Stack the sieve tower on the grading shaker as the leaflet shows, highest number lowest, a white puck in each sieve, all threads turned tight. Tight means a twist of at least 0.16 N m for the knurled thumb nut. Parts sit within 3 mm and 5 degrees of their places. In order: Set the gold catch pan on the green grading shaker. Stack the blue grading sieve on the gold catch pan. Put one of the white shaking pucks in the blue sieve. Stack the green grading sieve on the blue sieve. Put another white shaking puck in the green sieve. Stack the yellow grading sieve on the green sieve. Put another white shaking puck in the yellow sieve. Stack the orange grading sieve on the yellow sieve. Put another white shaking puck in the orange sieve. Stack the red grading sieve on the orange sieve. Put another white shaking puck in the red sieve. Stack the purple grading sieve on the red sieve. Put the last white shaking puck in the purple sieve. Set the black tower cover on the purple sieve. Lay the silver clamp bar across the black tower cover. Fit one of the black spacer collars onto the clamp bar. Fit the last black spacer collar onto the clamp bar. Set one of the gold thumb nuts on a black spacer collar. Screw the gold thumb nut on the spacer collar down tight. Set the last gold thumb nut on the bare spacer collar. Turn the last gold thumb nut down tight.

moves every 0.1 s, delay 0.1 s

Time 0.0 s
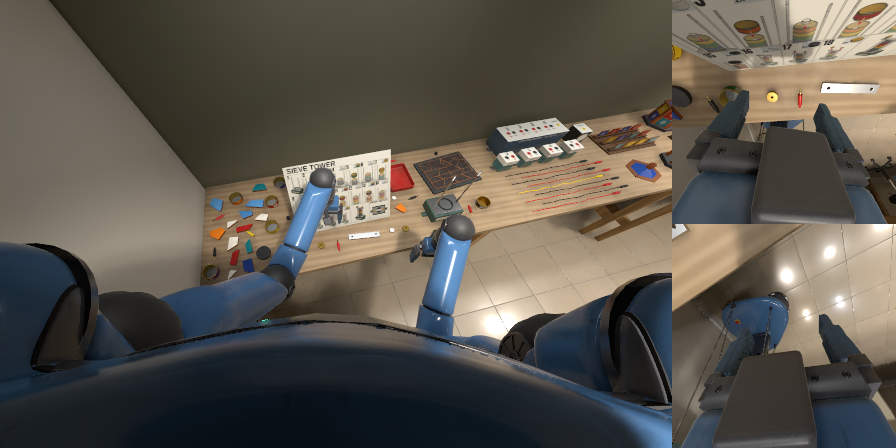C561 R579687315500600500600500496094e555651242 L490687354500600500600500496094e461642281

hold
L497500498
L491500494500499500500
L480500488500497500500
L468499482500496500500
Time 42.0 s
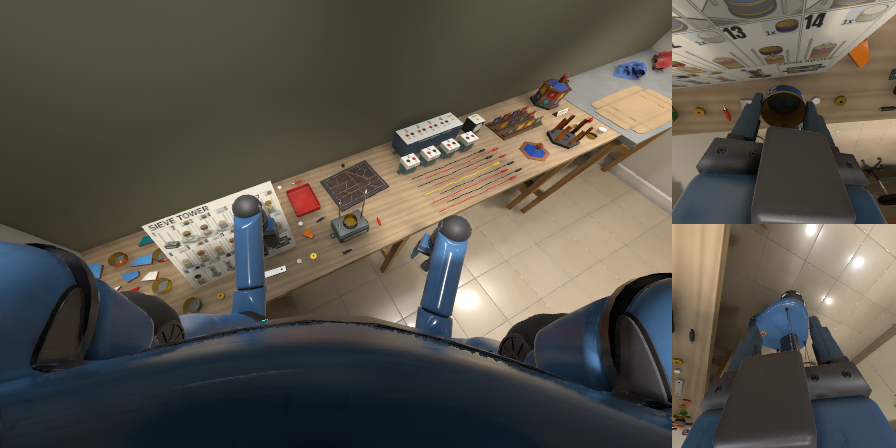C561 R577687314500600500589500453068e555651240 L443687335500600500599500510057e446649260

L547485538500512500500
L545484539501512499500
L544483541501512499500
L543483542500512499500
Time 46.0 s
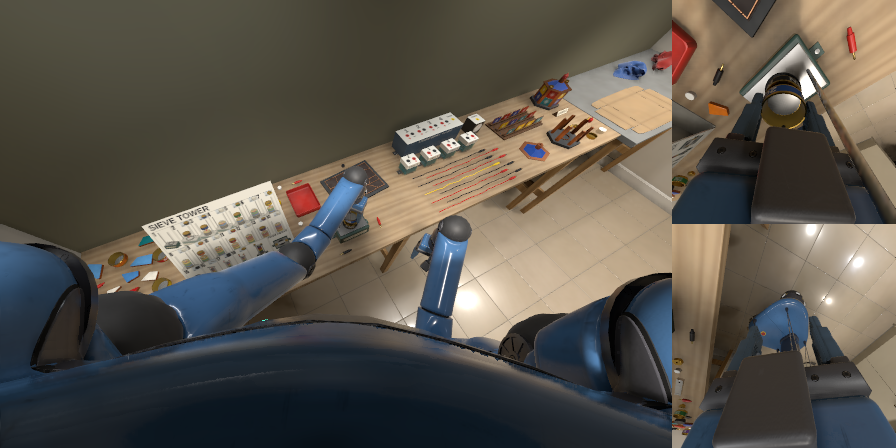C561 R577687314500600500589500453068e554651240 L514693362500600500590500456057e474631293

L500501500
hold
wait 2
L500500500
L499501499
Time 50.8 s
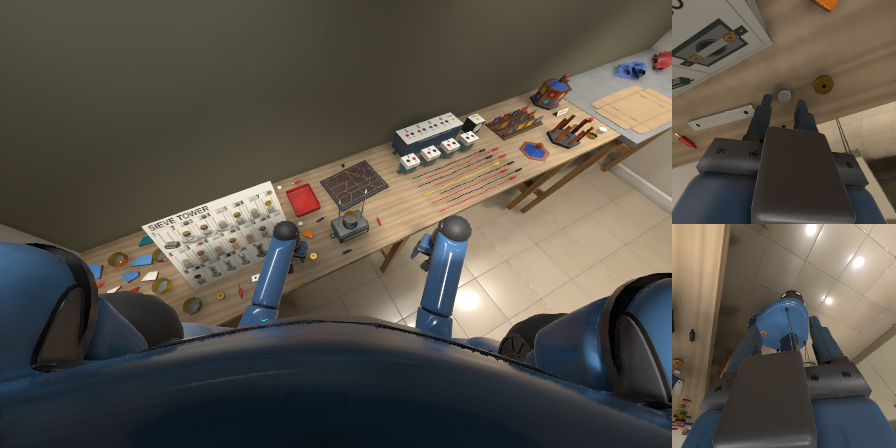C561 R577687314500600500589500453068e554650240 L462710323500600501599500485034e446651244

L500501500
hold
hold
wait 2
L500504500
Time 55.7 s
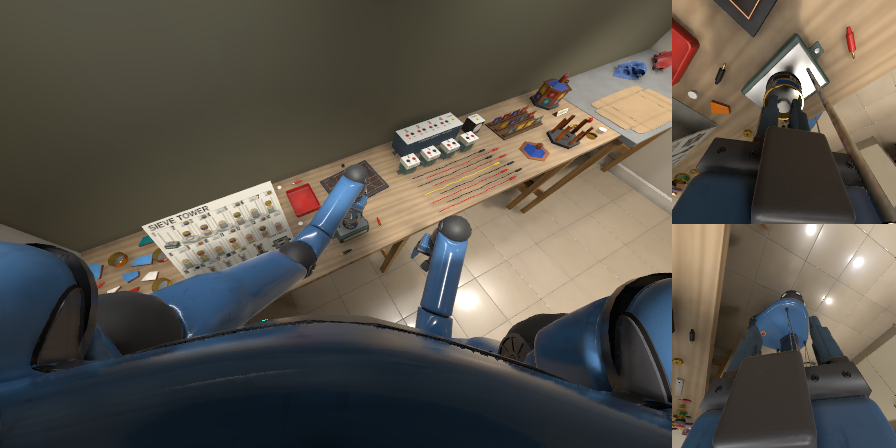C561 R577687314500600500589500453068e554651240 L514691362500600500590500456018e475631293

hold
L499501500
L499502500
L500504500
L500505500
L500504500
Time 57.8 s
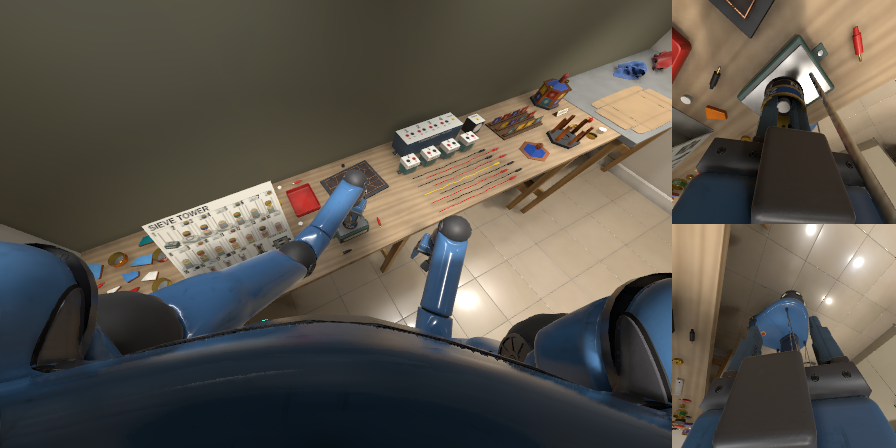C561 R577687314500600500589500453068e555651240 L514697362500600500590500456021e475631293

hold
L500494500
L500489499
L499487499
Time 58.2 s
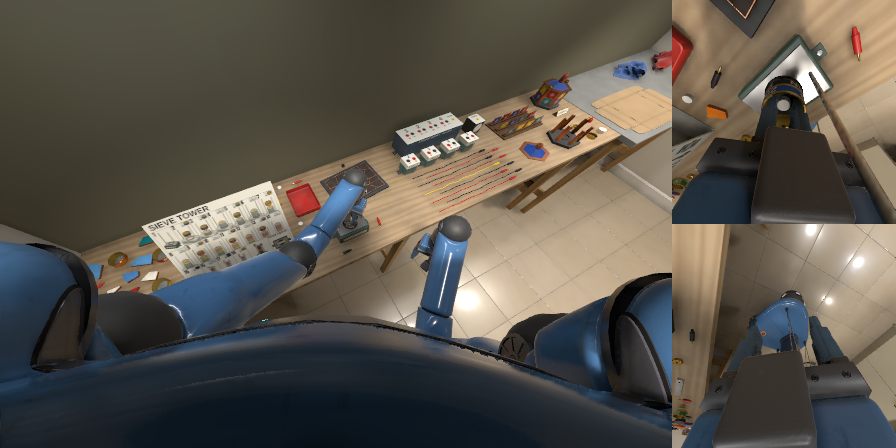C561 R577687314500600500589500453068e554651240 L514695362500600500590500456021e475631293

L499488500
L500492500
L501497500
L500499500
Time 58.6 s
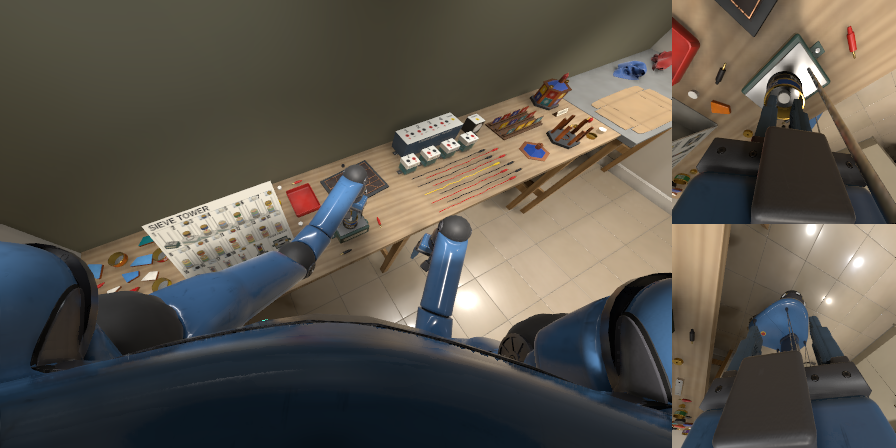C561 R577687314500600500589500453068e555651240 L514692362500600500590500456021e475631293

hold
hold
hold
L500493500
L497486502
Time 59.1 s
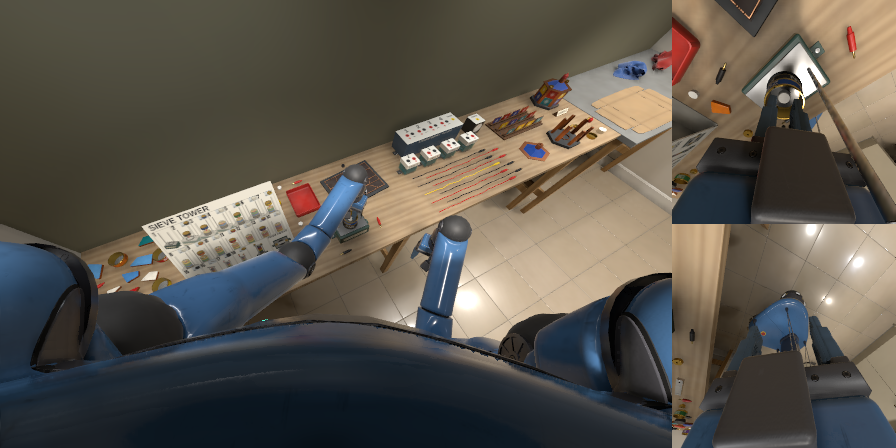C561 R577687314500600500589500453068e555651240 L514690362500600500590500456021e474631293

L488479508500499500500
L476475514500498500540
L463481522500496500540
L451490527500495500540
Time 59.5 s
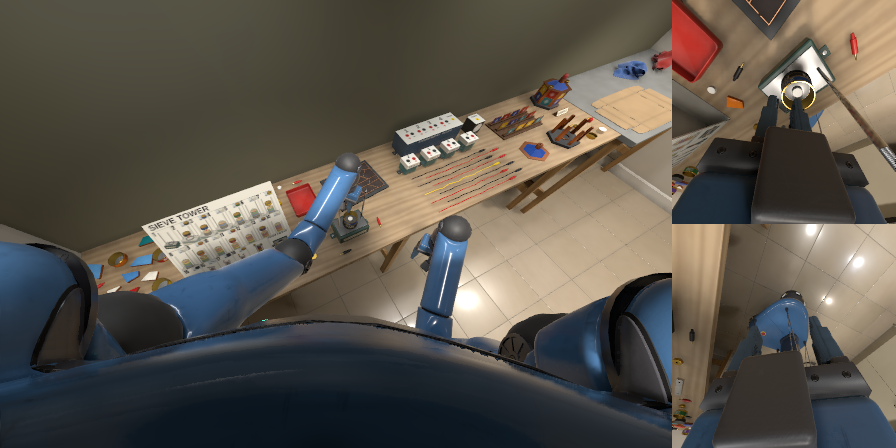C561 R576687314500600500589500453068e554651240 L506682367500600500591500458021e472631295

L446499525500493500540
L447504519500491500540
L456505504500488500535
L467504487501485500500
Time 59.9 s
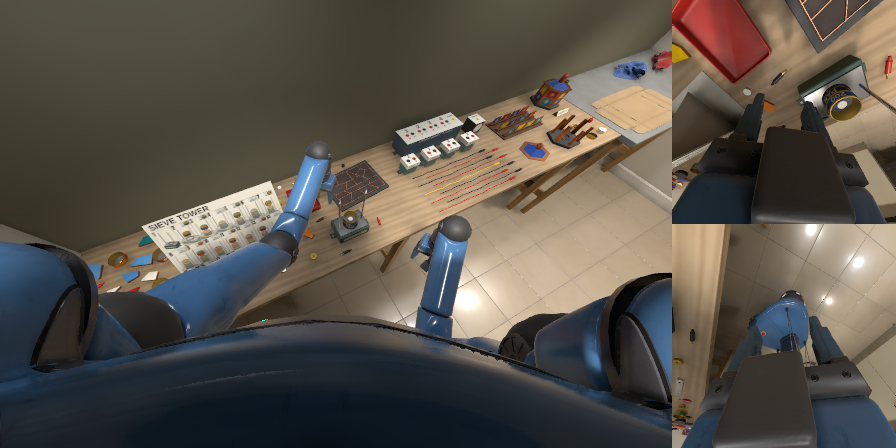C561 R577687314500600500589500453068e555650240 L482682375501600499596499472068e461631298

L475503467501483501500
L479502452500483501500
L477503446500486500500
L472505445500489500500
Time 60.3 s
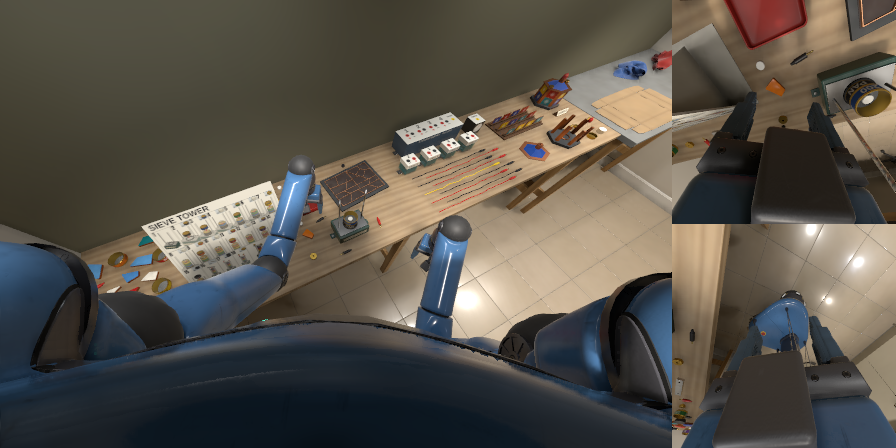C561 R577687314500600500589500453068e554651240 L472683360500600501600500494074e456640286

L464507450499491500500
L457507455499494500500
L453508459499496500500
L452509462
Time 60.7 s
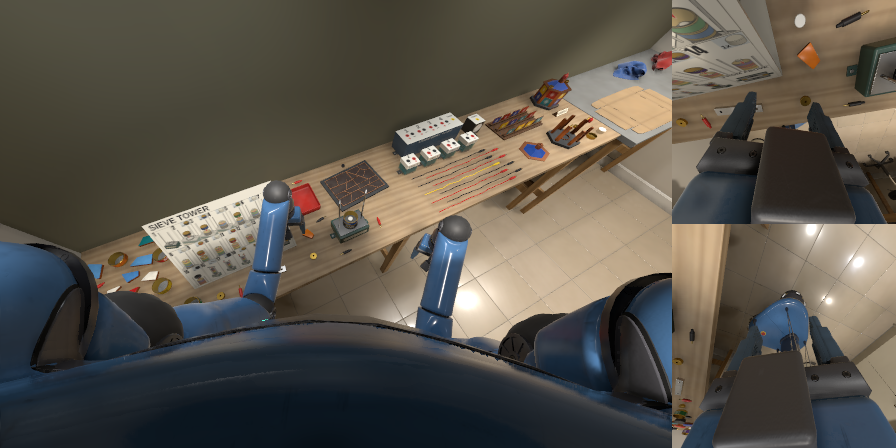C561 R577687314500600500589500453068e555651240 L453686337501600501600499507074e448649260

L450509464500498501500
L448509466500498501500
L447509468
L446510469499499501500
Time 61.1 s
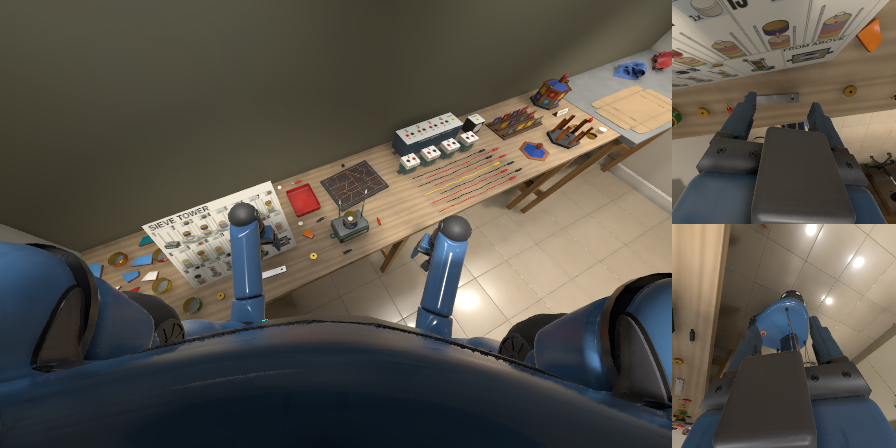C561 R577687314500600500589500453068e555651240 L431690322501600501600499509074e446651246

L446511469500498501500
L446511469500498501500
L447512469499498501500
L447512468499497501500
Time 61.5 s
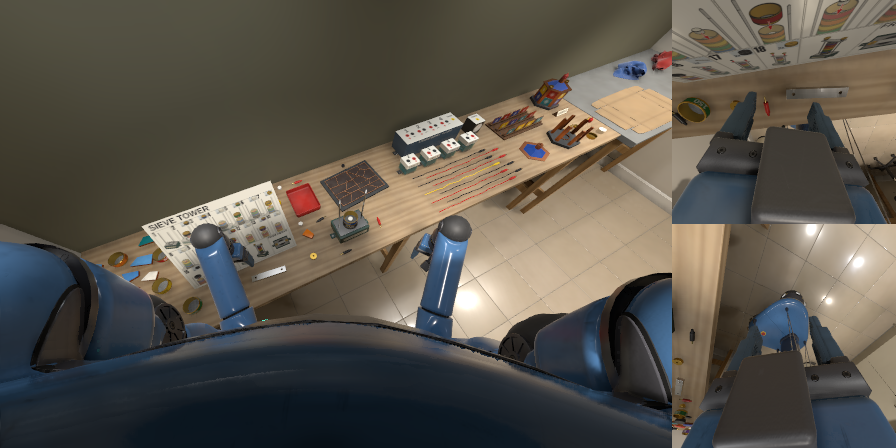C561 R577687314500600500589500453068e555651240 L408695308501600500599499513074e449650241

L448513467500497501500
L448514466500498501500
L449514465499498501500
L450514465499498501500
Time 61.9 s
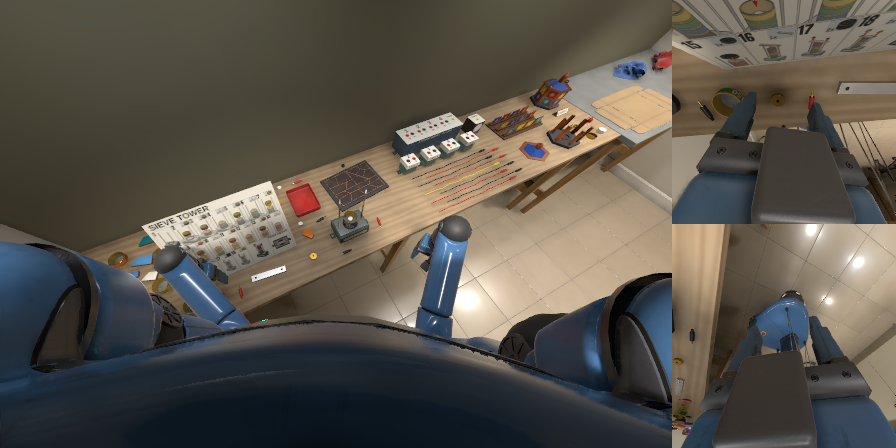C561 R577687314500600500589500453068e554651240 L388700295501600501599499516074e448650242

L456514467500498501500
L463514472500498501500
L475511481
L486507490
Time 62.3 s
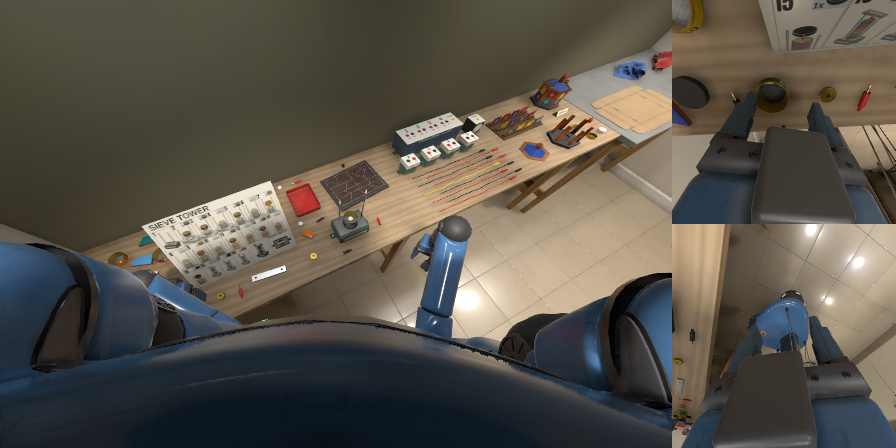C561 R577687314500600500589500453068e555651240 L370707281501600501598499520074e442650246

L493505496
hold
L499501500
hold
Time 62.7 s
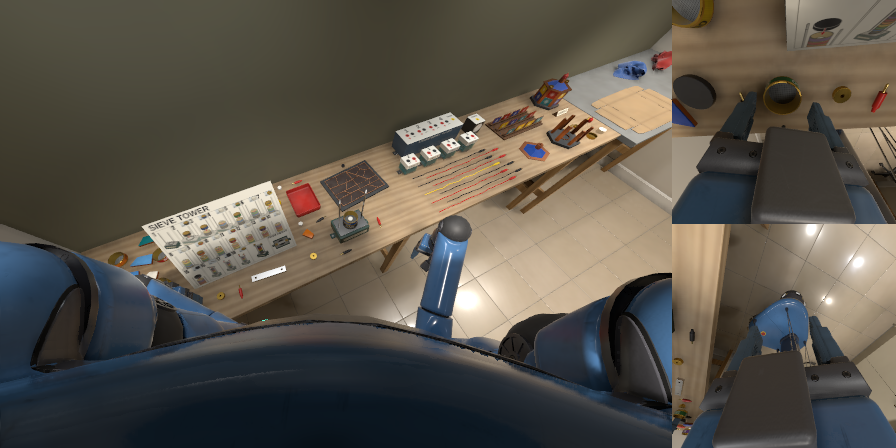C561 R577687314500600500589500453068e554651240 L368708280500600501598500519074e441650247

L500500500
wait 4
L501500501
hold
L500500500
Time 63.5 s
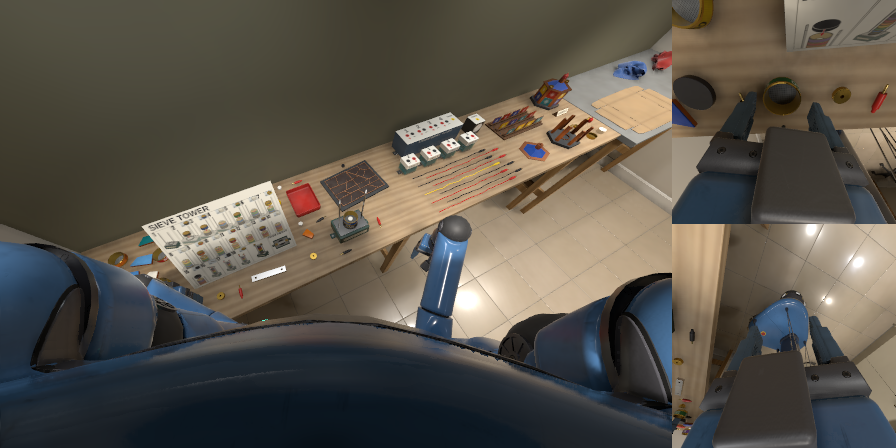C561 R577687314500600500589500453068e555651240 L368708280500600500598500519074e441650247

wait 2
L499505499
L498512498
L499517498
L499517499
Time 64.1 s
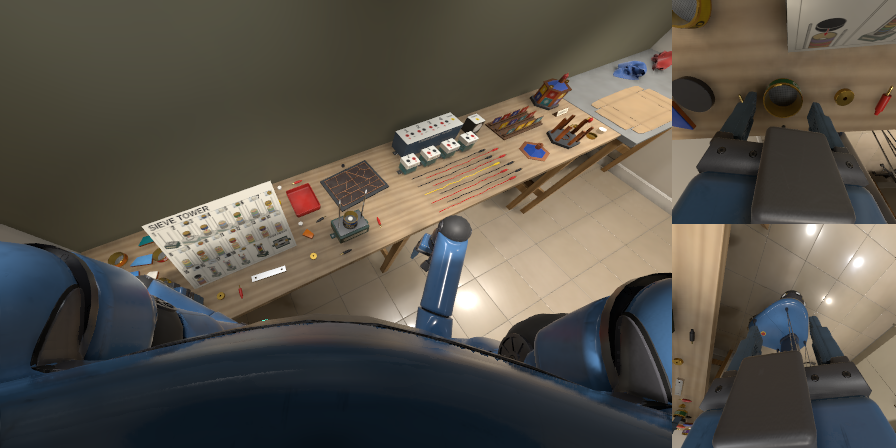C561 R577687314500600500589500453068e554651240 L368712279500600501598500519074e441650247

L500513500
L500508500500500500460
L500503500500500500460
L500500500500500500460
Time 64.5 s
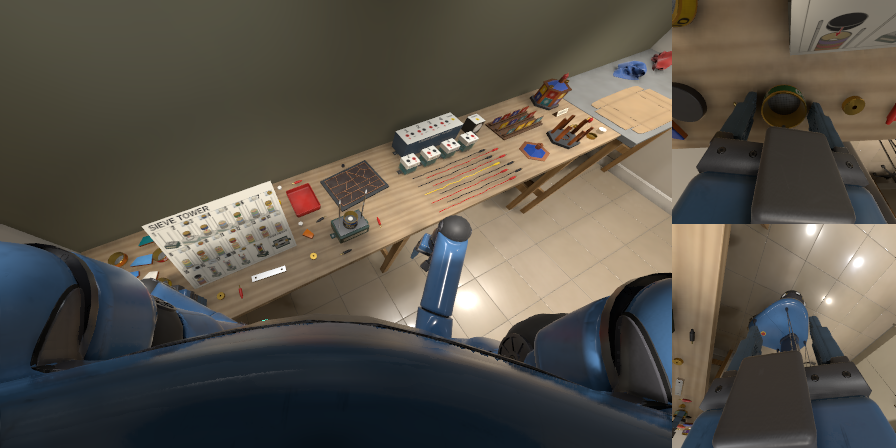C561 R577687314500600500589500453068e555651240 L368717279500600500598500519074e440650247

hold
hold
L501500500500500500460
L501500500500500500490
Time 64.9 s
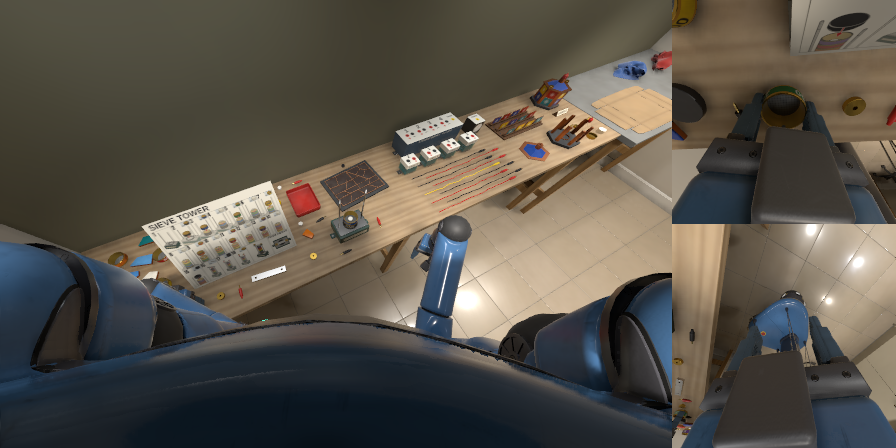C561 R577687314500600500589500453068e555651240 L368717279500600500598500519056e440650247

L500500500500500500490
L500500500500500500490
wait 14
L500493500
L502485501
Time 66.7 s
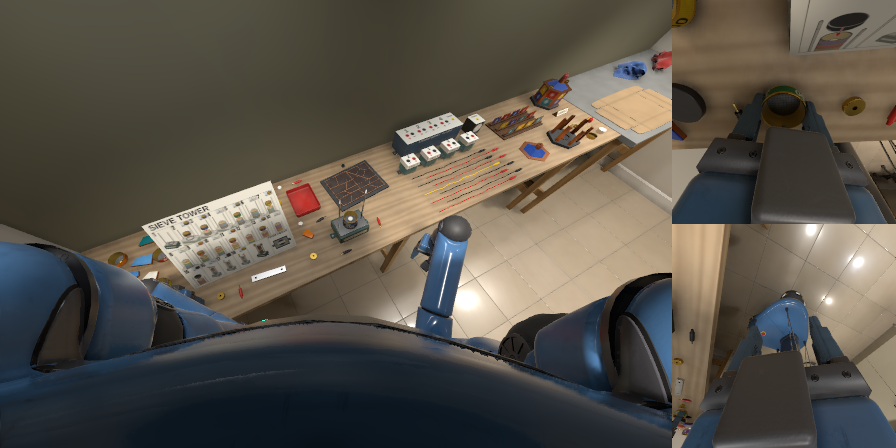C561 R577687314500600500589500453068e555651240 L368716279500600501598500520056e441650247

L510478507500503501500
L520474516500507500500
L533475526500512500500
L544478532500515500500
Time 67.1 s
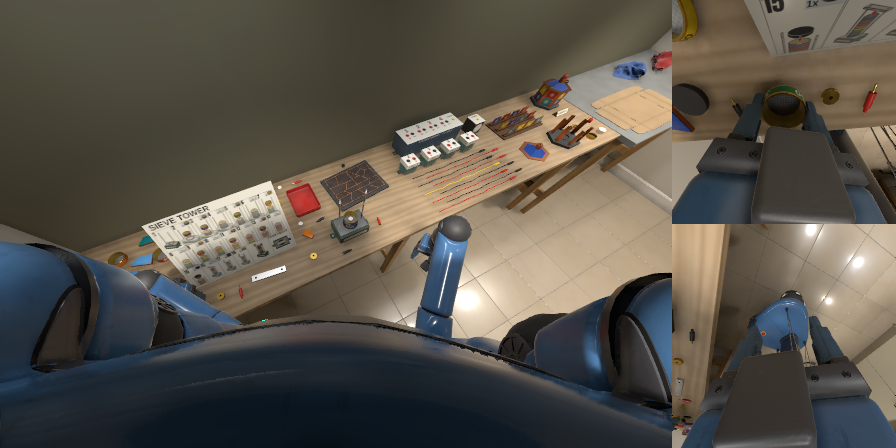C561 R577687314500600500589500453068e555651240 L377705286499600500600501509056e445651245

L549481535500517499500
L551483536500517499500
L551485534500517499500
L552486533500517499500
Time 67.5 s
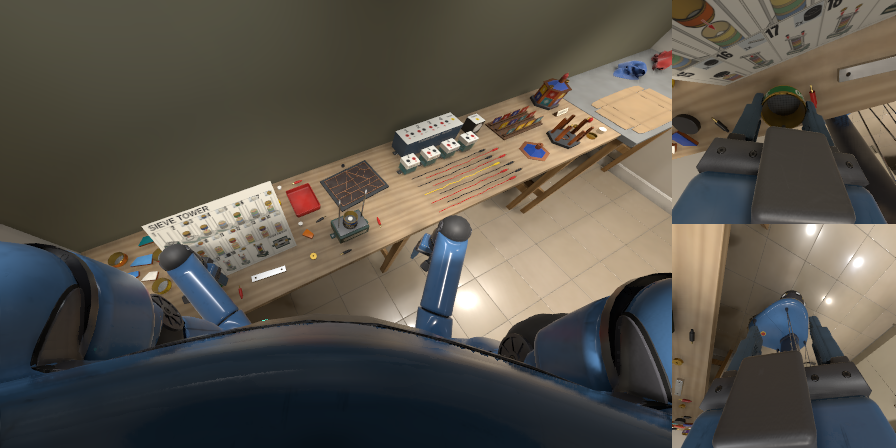C561 R577687314500600500589500453068e554651240 L396698300499600500599501487056e449650242

L553486533500517499500
L554486532500517499500
L554486532501517499500
L554487533501518499500
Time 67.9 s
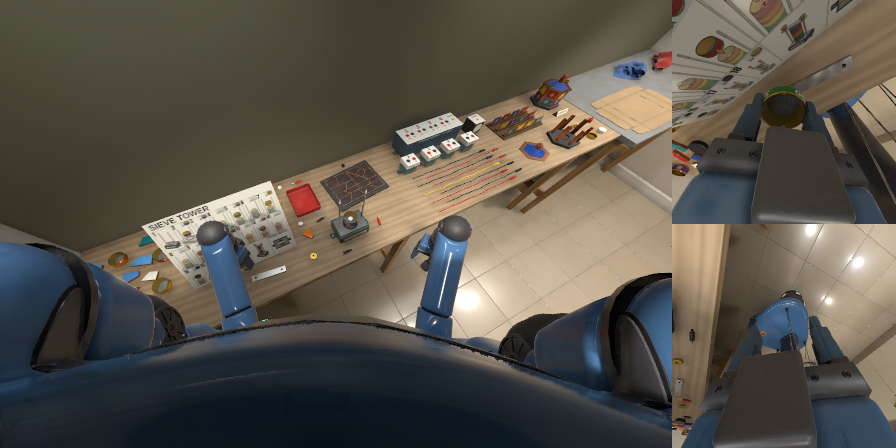C561 R577687314500600500589500453068e555651240 L422692316499600500591501459056e447650242

L554487534500518499500
L552488536500518499500
L551489539500518499500
L550489541500518499500
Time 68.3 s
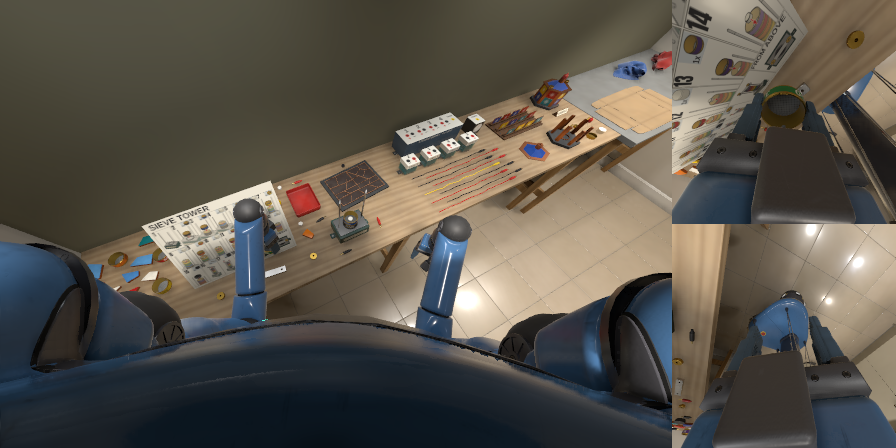C561 R577687314500600500589500453068e555651240 L445686331499600500576500436056e446650255

L548489542500517499500
L547490544500517499500
L547492545501517500500
L546492546501516500500
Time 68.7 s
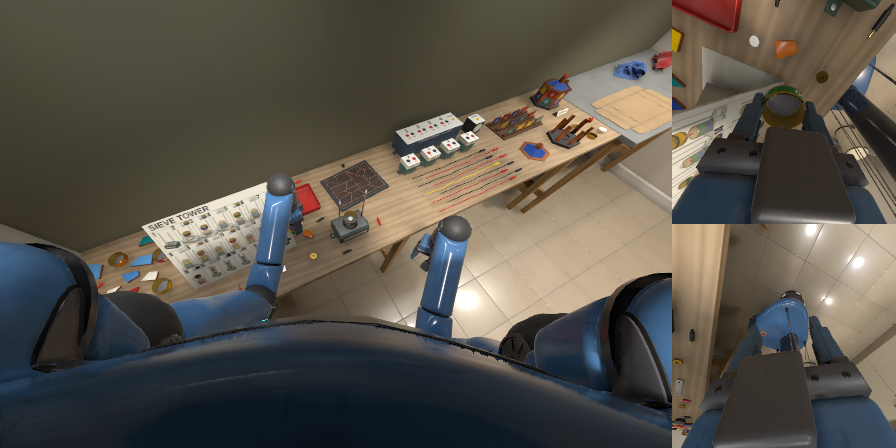C561 R577687314500600500589500453068e555651240 L463683347500600499560500420056e450647269

L546492546500516499500
L546492546500516499500
L547491544501517499500
L548489540501518499500
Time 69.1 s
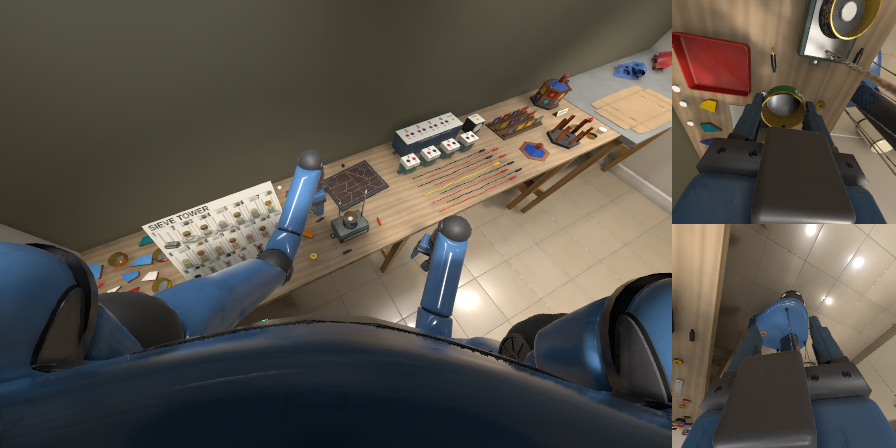C561 R577687314500600500589500453068e555651240 L486679369500600499535499406056e462634294

L548486528501520500500
L546482513501522500500
L541482492501523499500
L535486475500523499500
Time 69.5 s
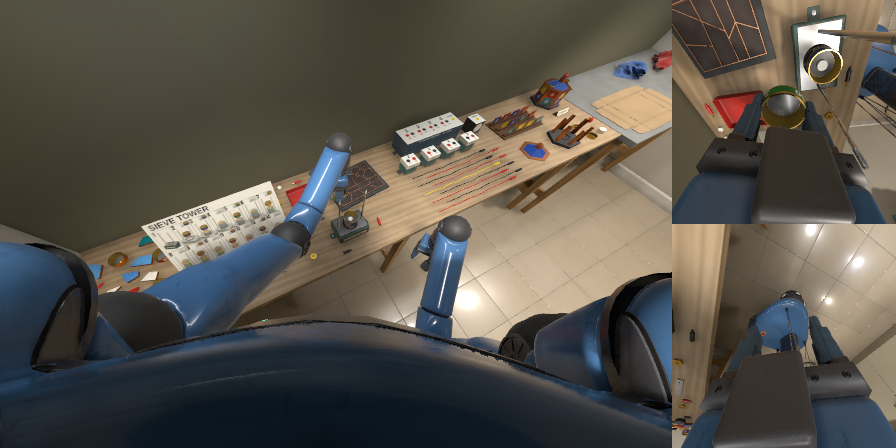C561 R576687314500600500589500453068e554650240 L505673375500600500504500400056e473624302

L525502469500519500500
L515519471500514500500
L508532481500508500500
L503536491499504500500
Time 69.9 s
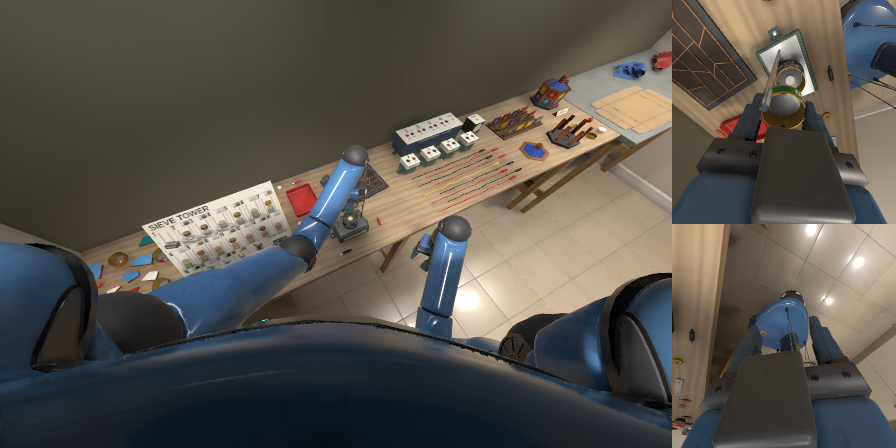C561 R577687314500600500589500453068e554651241 L514679364499600500481500402056e475630295

L501525497
L500511500
L500505500
L500505499
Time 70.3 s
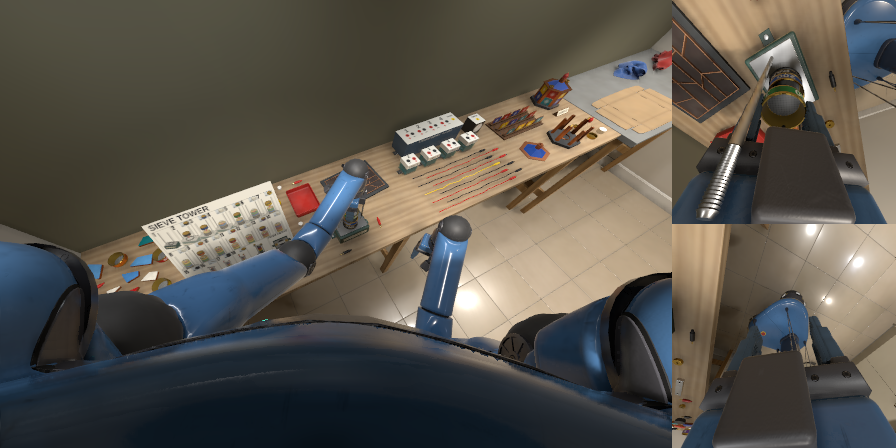C561 R577687314500600500589500453068e554650240 L514687362499600499480499402056e475631293

L500504499
L499503500
L499502500
L500501500
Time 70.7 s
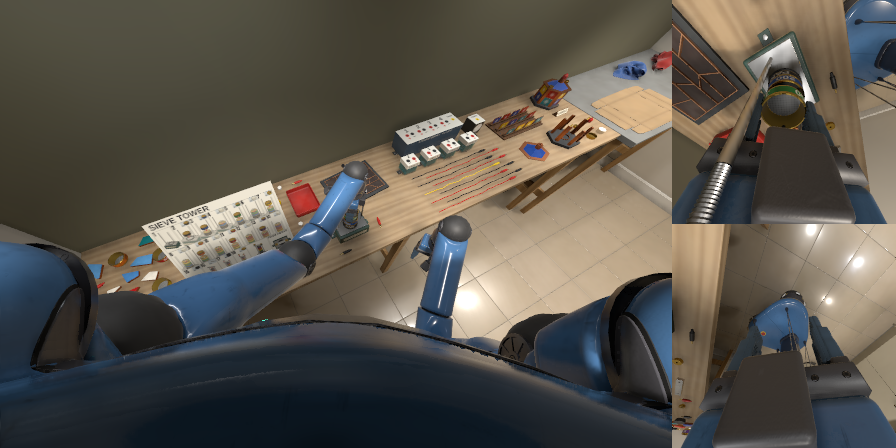C561 R577687314500600500589500453068e555651240 L514689363500600499480499402056e475631294

hold
hold
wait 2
L500500500
L500501498
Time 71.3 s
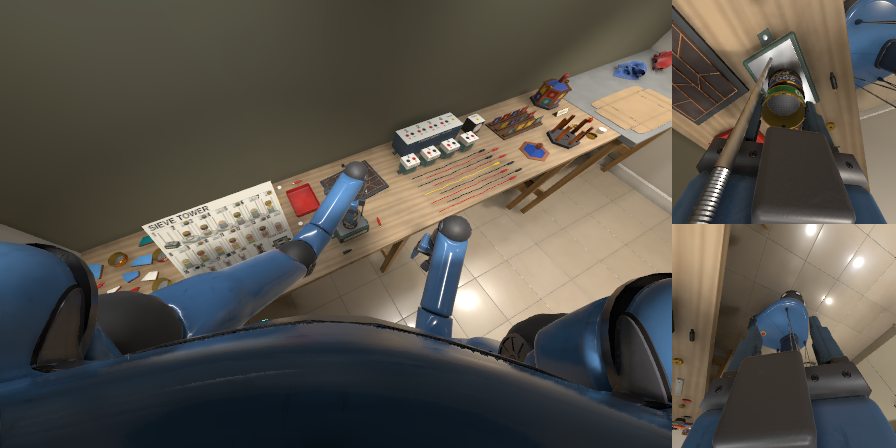C561 R577687314500600500589500453068e554651240 L514689363500600499480499402056e475631293

L501501497
L501502497
L501503499
L500504500
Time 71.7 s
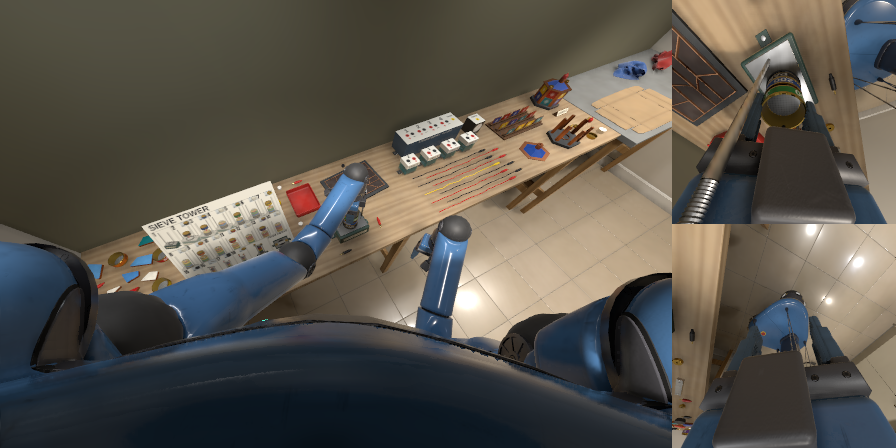C561 R577687314500600500589500453068e554651240 L514690362499600499480499402056e475631293

L500503500
L500503500
L500503500
L500502500
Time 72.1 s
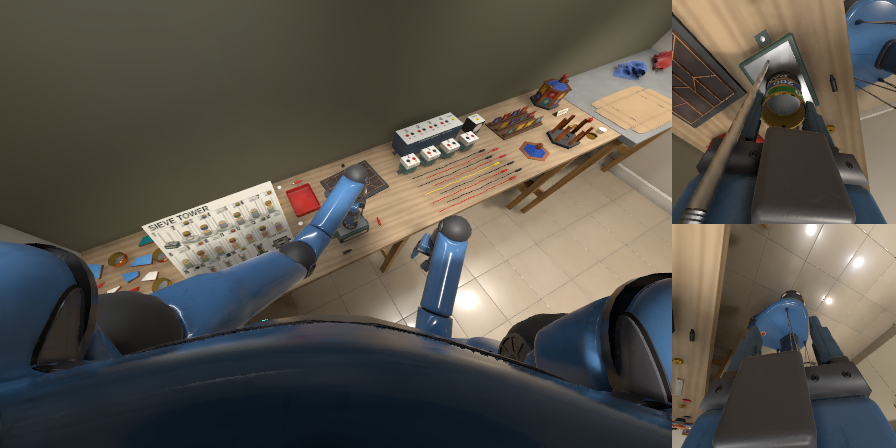C561 R577687314500600500589500453068e555651240 L514692362500600499480499402056e475631293

hold
hold
L499501499500500500513
hold
hold
